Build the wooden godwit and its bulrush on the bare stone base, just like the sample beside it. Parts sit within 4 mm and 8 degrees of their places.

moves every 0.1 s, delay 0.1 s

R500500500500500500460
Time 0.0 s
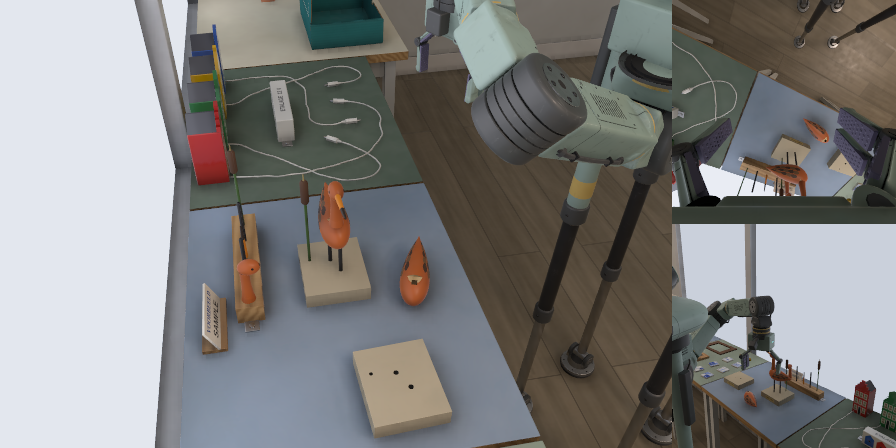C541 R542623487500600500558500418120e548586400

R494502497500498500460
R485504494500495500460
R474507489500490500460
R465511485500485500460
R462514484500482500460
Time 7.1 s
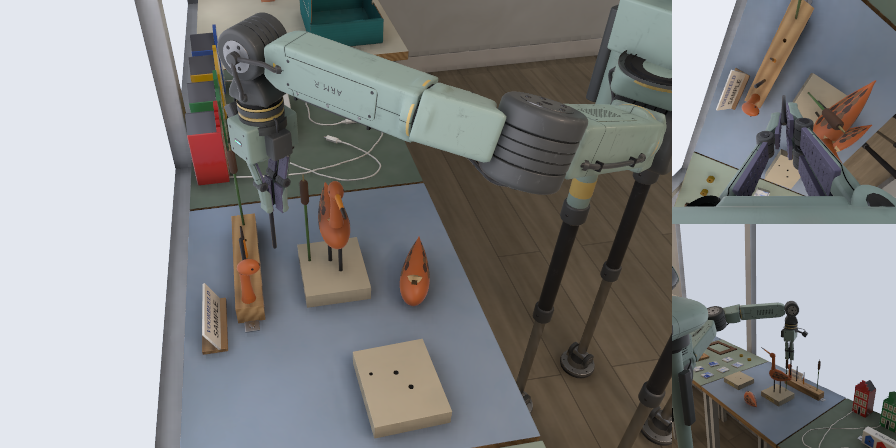C541 R470642434499600500578501563005e549593395

R523492453
R524496453501499499500
R525499454
R528503456500499500500
R532506459499499500500
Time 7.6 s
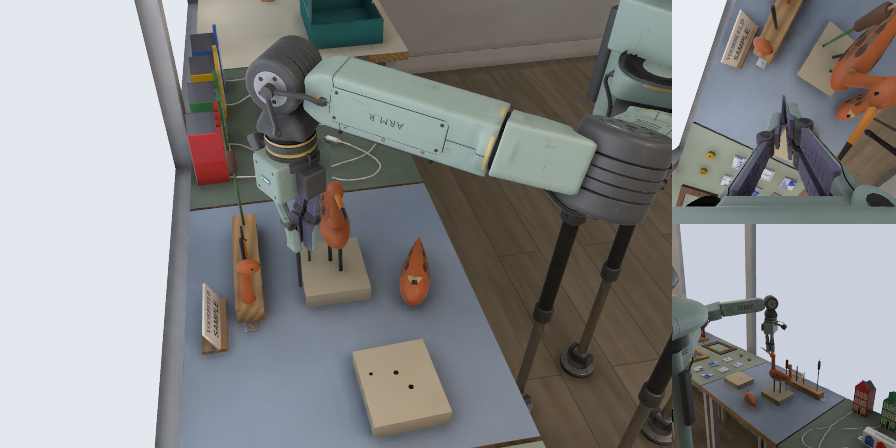C541 R482639407499600502576500565005e566592381

R536511463499499499500
R539515468499499499500
R542520474
R542521480500499499500
R538521486
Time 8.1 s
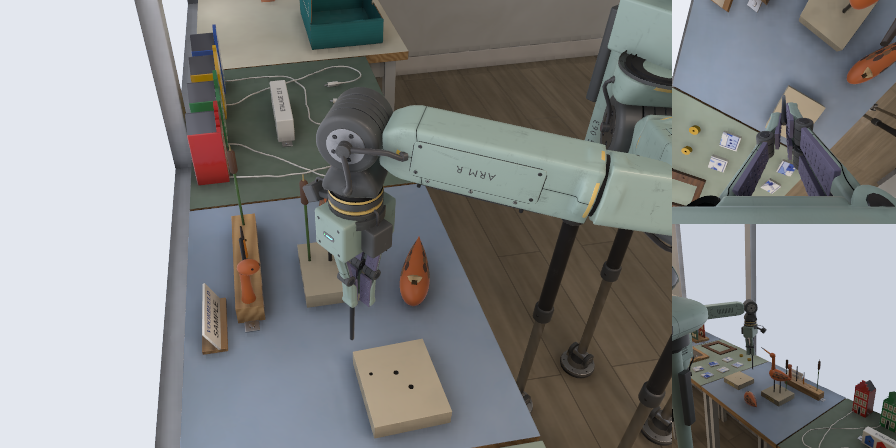C541 R502647389499600500575501566005e588595369

R533519491500499499500
R524515496
R514511498
R506507499
R502504500
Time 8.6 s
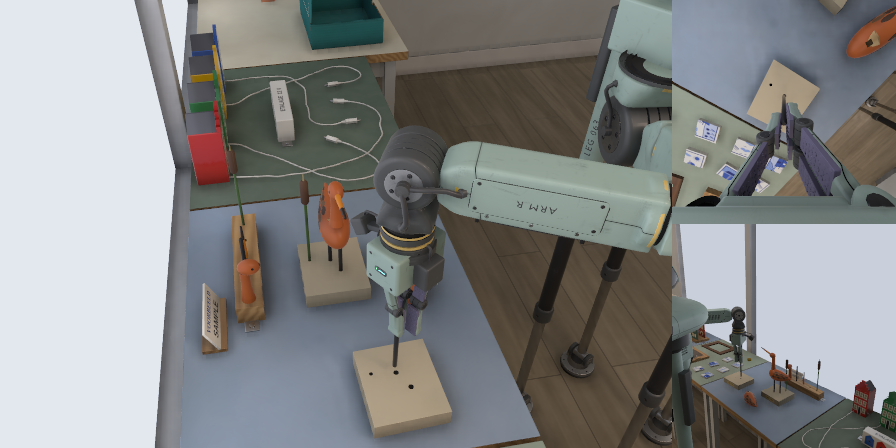C541 R515655385500600500575500567005e603599365

hold
R500501500
hold
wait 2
R500501500
R500503500
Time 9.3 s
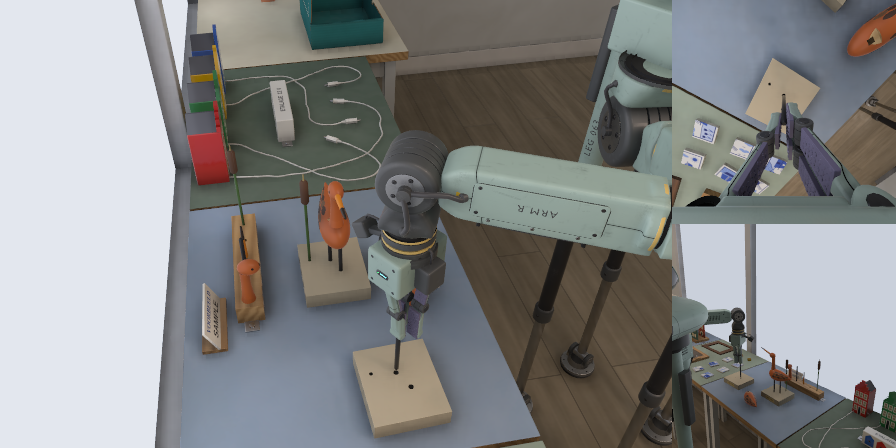C541 R515656385500600500575500567005e603600365

R500505499
R500505499
R500505500
R500505500
R499506500
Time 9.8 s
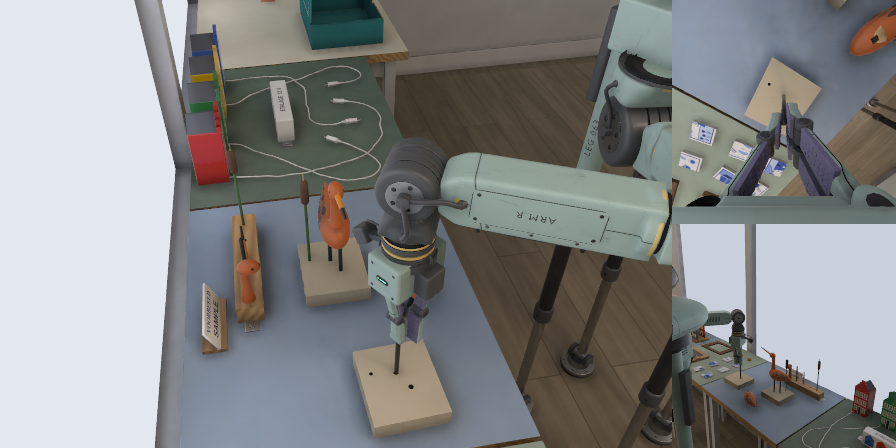C541 R515658385500600500575500567005e603601364

R499506500
R500506501
R500505501499500500500
R500506500
R499506500
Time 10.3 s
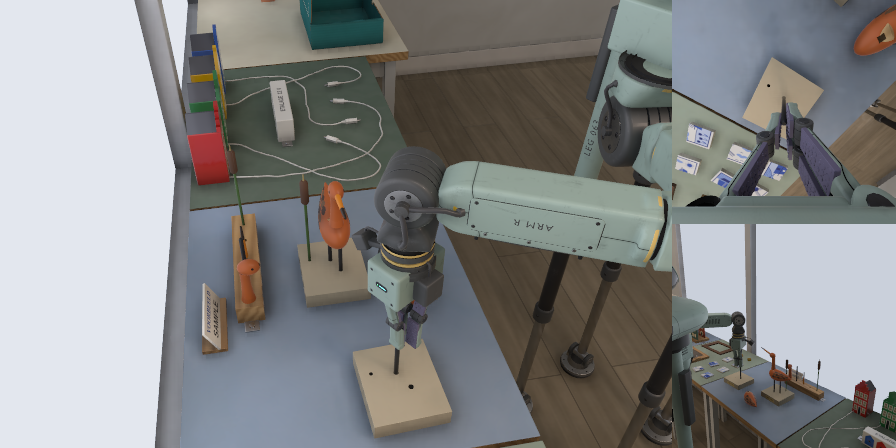C541 R515661385500600499575500567005e603602364

R500506500
R500505499
R500503499
hold
R500500500
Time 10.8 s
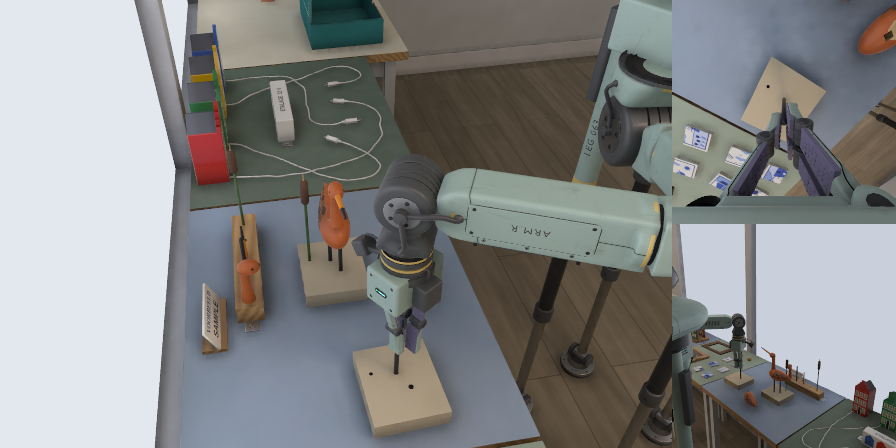C541 R515664385500600499575500567005e603603364

hold
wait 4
R500500500500500500514
hold
hold
hold
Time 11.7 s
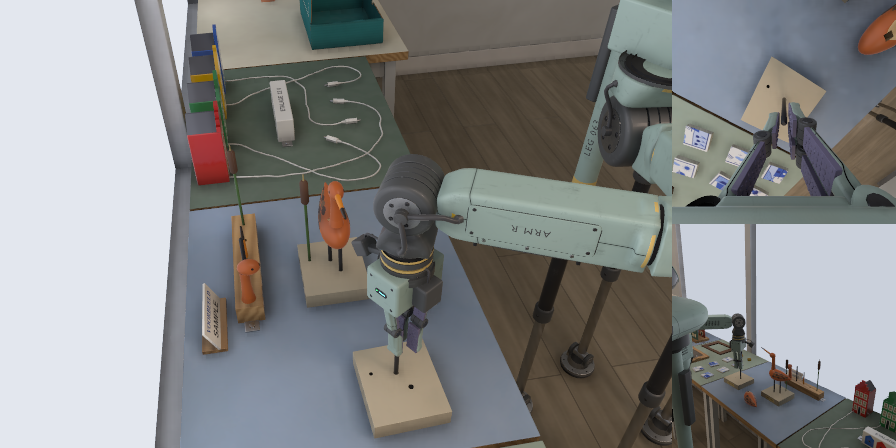C541 R515664385500600499575500567015e603603364

hold
hold
R500499500
R500495500
R500491500
R500489500
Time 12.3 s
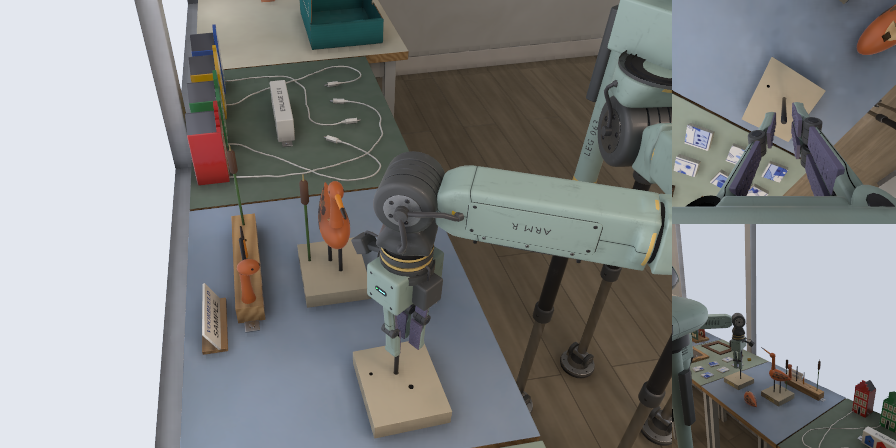C541 R515662385500600499575500567020e603603364

R500486500
R500483500
R497483501
R491487503
R482491507
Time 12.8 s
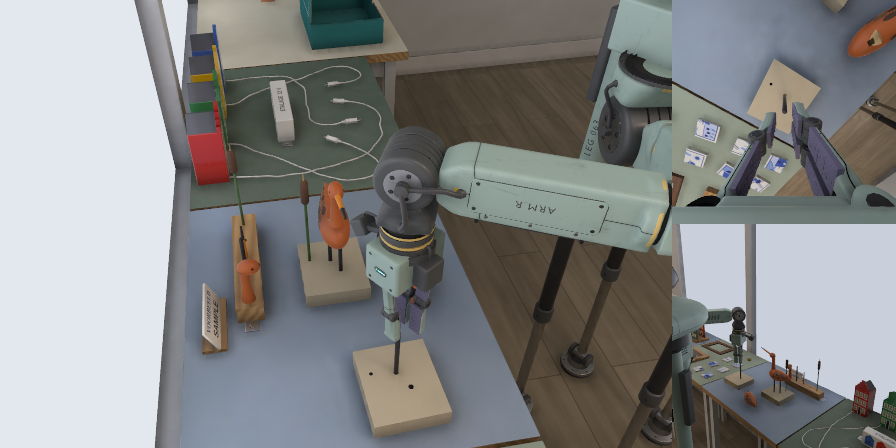C541 R514654385500600499575501567020e603599365

R471492511
R462492515
R457493518500500500500
R455495520
R455498525
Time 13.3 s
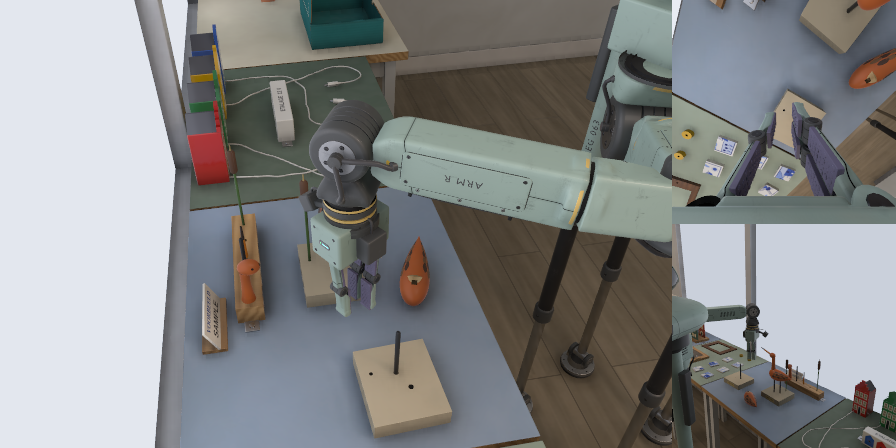C541 R496650393501600500575500567020e586597369

R457501529500501500500
R460503533
R464504535500502501500
R465503536
R464503537500501501500
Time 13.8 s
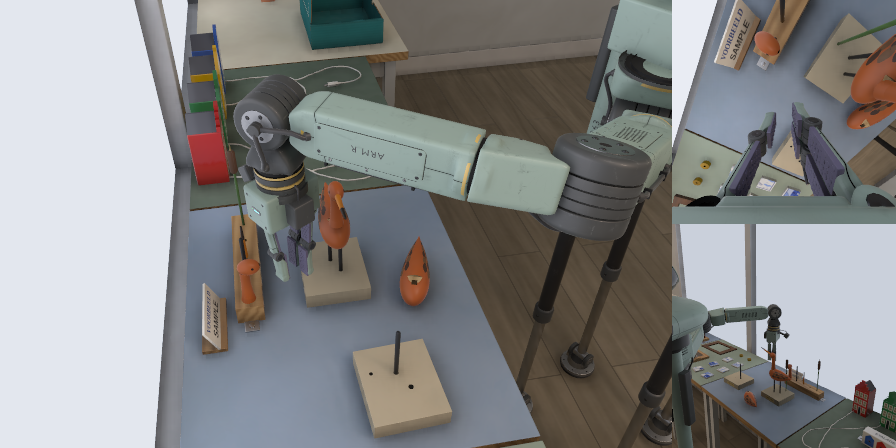C541 R476651411501600500576499565020e562598381

R465503537500502501500
R467502534
R471502530
R478503523
R484504516500501501500
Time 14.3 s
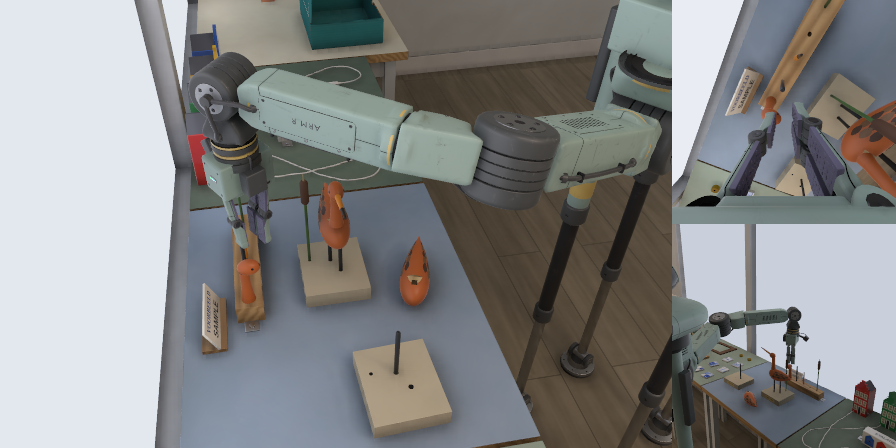C541 R459652430501600500577499563020e544600397

R491503508
R496503503
hold
R500501500
hold
